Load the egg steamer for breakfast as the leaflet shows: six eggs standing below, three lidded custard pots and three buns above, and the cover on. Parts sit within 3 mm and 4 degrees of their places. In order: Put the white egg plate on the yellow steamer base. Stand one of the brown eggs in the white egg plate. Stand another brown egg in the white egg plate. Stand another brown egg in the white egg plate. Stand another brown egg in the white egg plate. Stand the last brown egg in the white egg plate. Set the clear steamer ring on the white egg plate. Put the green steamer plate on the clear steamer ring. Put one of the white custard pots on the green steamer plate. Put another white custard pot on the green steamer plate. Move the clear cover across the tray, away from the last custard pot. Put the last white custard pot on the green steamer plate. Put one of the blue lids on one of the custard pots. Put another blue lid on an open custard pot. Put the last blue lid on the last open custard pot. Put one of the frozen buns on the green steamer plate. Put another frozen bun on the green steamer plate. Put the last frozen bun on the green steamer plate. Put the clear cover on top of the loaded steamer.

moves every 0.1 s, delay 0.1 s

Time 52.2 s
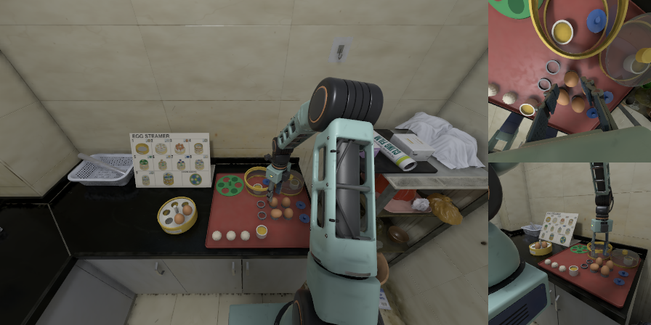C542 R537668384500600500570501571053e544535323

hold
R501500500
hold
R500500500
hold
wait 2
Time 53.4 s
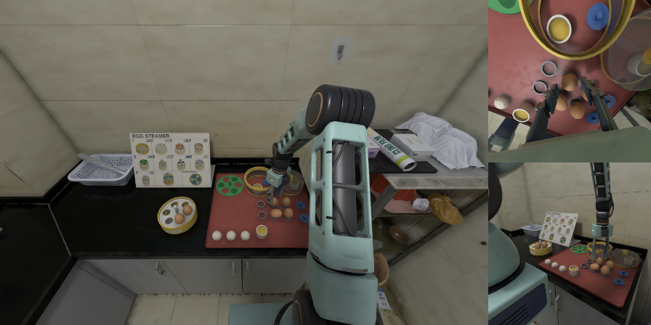C542 R538676384500600500570500571053e544539326

R499513499
R500505499
R500502499
hold
hold
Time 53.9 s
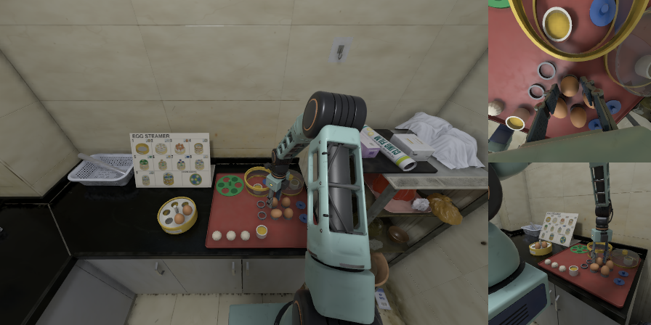C542 R538681384500600500570500571053e544543329

hold
R500500500500499500484
hold
hold
hold
R500500500
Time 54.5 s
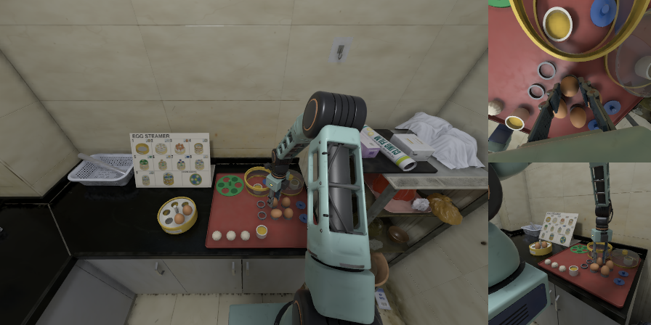C542 R538681384500600500570500572041e544543329

hold
R500496500
R500491500
R500482500
R500473500
R493469500500501500500
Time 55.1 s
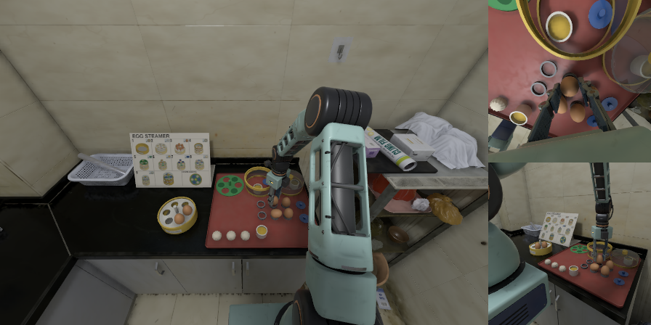C542 R538674384500600500570500572041e544538326

R480472499499502500500
R466478498499503500500
R456483497500505500500
R450487496500506500500
R447489496500507500500
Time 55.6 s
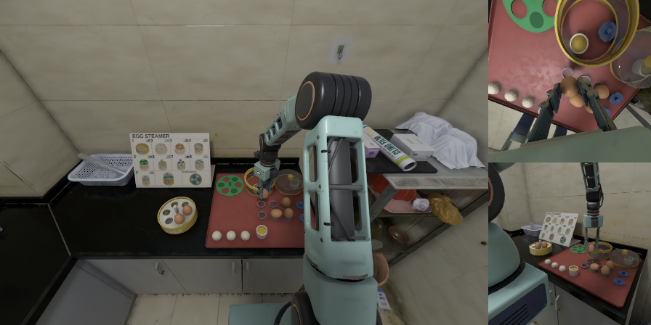C542 R521663383500600500574500567041e537532321

R447490497500507500500
R448492497500507500500
R447492497500507500500
R447493496500507500500
R448494496500507501500
